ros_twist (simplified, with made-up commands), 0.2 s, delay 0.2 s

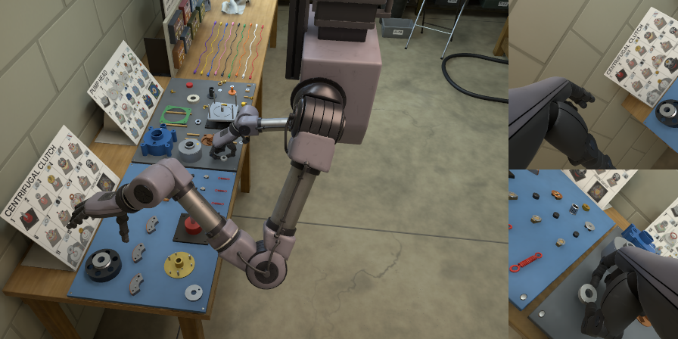R 371 -282 17, 0 -1 -100, 99 17 0, 12, tips 15 27 108, 22 62 110, 5 45 63, -12 42 56, -28 40 51. L 523 387 388, 26 20 -94, -95 24 -21, 96, tips 15 12 123, 26 -105 124, 5 -106 125, -16 -106 122, -40 -102 103. Base. Camera 83 973 1213, 9 -71 -70, -99 -13 0

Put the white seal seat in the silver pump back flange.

right_twist: {linear: {x: 0.044, y: -0.226, z: 0.112}, angular: {x: 0.00, y: 0.00, z: 0.00}}
right_gripper: {position: 0.008}
right_thumb: {thumb_x: 0.000, thumb_y: 0.000, thumb_z: 0.000}
right_index: {index_x: 0.000, index_y: 0.000, index_z: 0.000}
right_middle: {middle_x: 0.000, middle_y: 0.000, middle_z: 0.000}
right_ring: {ring_x: 0.000, ring_y: 0.000, ring_z: 0.000}
right_little: {little_x: 0.000, little_y: 0.000, little_z: 0.000}
left_twist: {linear: {x: 0.000, y: 0.000, z: 0.000}, angular: {x: 0.00, y: 0.00, z: 0.00}}
left_gripper: {position: 0.096}
left_thumb: {thumb_x: 0.000, thumb_y: 0.000, thumb_z: 0.000}
left_index: {index_x: 0.000, index_y: 0.000, index_z: 0.000}
left_middle: {middle_x: 0.000, middle_y: 0.000, middle_z: 0.000}
left_ring: {ring_x: 0.000, ring_y: 0.000, ring_z: 0.000}
left_little: {little_x: 0.000, little_y: 0.000, little_z: 0.000}
cmd_vel: {linear: {x: 0.000, y: 0.000}, angular: {z: 0.00}}
